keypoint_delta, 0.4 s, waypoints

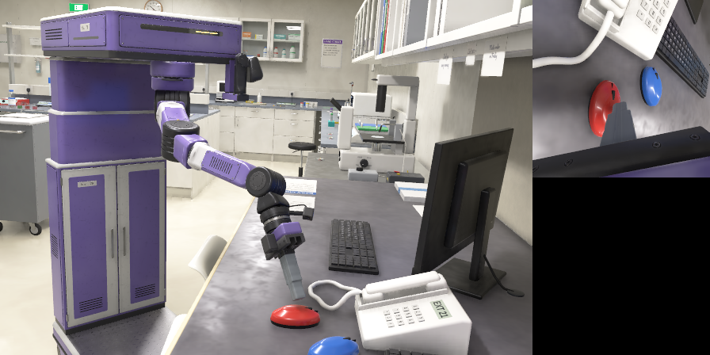R 89 462 973, 29 77 -56, 37 -63 -68, 0. Camera 1376, 1 21 98, 100 -5 0

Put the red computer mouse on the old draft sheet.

R506517489499499499499499499
